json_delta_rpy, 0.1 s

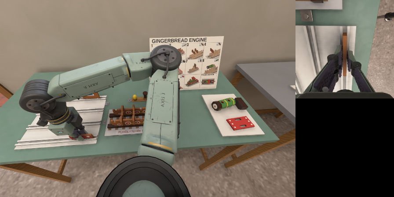R 467 261 33, 0 0 -100, -100 0 0, 9. Base. Head -5 48. Camera 235 -7 500, 67 -6 -74, -8 -100 0

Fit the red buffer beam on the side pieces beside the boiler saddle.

{"arm": {"grip": 0.12}}
